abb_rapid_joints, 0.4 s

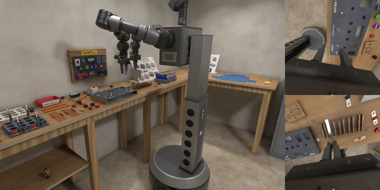R joints 105 -2 -112 83 -69 18 -3, 535 -7 1068, 0 0 -100, -4 -100 0, 8. L joints 117 41 -123 133 -66 5 77, 401 282 1072, 0 0 -100, 98 -18 0, 46. Torso joints 844. Base. Camera -596 1266 1321, 60 -74 -30, -78 -63 0
T_ROB_R: MoveAbsJ [105.2,-1.8,-111.7,82.8,-69.5,17.6,-2.7], vmax, fine, tool0;
T_ROB_R: g_MoveTo 7.5;
T_ROB_L: MoveAbsJ [116.7,41.5,-123.0,133.5,-66.0,4.8,76.9], vmax, fine, tool0;
T_ROB_L: g_MoveTo 45.8;
Set_torso [843.9];
Set_base [0.0,0.0,0.0];

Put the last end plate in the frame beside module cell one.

T_ROB_R: MoveAbsJ [108.4,17.3,-112.1,102.4,-70.5,13.6,-4.1], vmax, fine, tool0;
T_ROB_R: g_MoveTo 0.1;
T_ROB_L: MoveAbsJ [116.8,41.5,-123.0,133.7,-66.1,4.9,77.1], vmax, fine, tool0;
Set_torso [843.0];
